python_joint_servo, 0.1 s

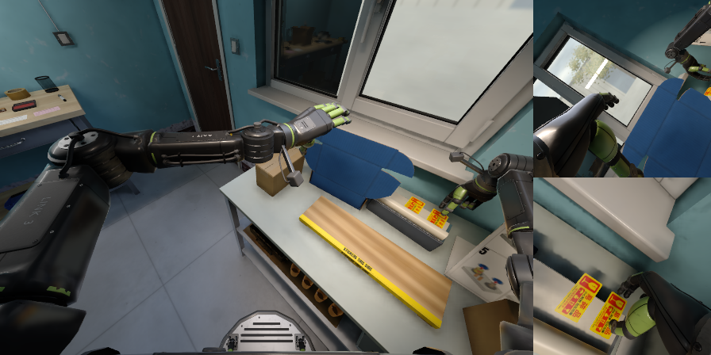R joints 42 55 -10 51 42 -86 24, 456 -629 105, -25 31 -92, 58 -71 -40, 50, tips 15 15 124, 24 79 125, 6 79 125, -10 40 66, -21 39 60. L joints 91 19 -92 101 10 -26 62, 527 -164 355, 59 -50 -64, -13 72 -68, 96, tips 15 23 117, 21 -117 118, 4 -117 119, -13 -118 115, -28 -115 95. Torso joints 461. Base. Head 0 46. Camera 104 -3 631, 70 0 -72, 0 -100 0
right.servo_j([0.728, 0.968, -0.179, 0.886, 0.728, -1.507, 0.414])
right.gripper.move(0.050)
right.move_thumb(0.015, 0.015, 0.124)
right.move_index(0.024, 0.079, 0.125)
right.move_middle(0.006, 0.079, 0.125)
right.move_ring(-0.010, 0.040, 0.066)
right.move_little(-0.021, 0.039, 0.060)
left.servo_j([1.591, 0.335, -1.608, 1.762, 0.167, -0.445, 1.077])
left.gripper.move(0.096)
left.move_thumb(0.015, 0.023, 0.117)
left.move_index(0.021, -0.117, 0.118)
left.move_middle(0.004, -0.117, 0.119)
left.move_ring(-0.013, -0.118, 0.115)
left.move_little(-0.028, -0.115, 0.095)
torso.move(0.461)
base.move(0.000, 0.000, 0.000)
head.move(-0.001, 0.799)

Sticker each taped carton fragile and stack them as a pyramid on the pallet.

right.servo_j([0.730, 0.943, -0.187, 0.825, 0.715, -1.450, 0.392])
right.gripper.move(0.049)
right.move_middle(0.007, 0.079, 0.125)
right.move_little(-0.022, 0.040, 0.060)
